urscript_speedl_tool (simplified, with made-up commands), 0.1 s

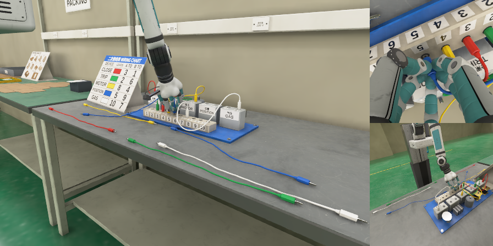R -38 229 986, 20 85 49, 32 -53 79, 6, tips 0 -13 139, 12 -3 147, 7 8 145, -6 7 144, -10 -3 146. Camera 302, 0 29 96, 100 -2 0

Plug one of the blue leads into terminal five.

speedl(in_tool([-0.001, -0.016, 0.030, -0.13, 0.06, -0.03]), a=5)
rq_move(233)
set_thumb([0.000, 0.000, 0.000])
set_index([0.000, 0.000, 0.000])
set_middle([0.000, 0.000, 0.000])
set_ring([0.000, 0.000, 0.000])
set_little([0.000, 0.000, 0.000])
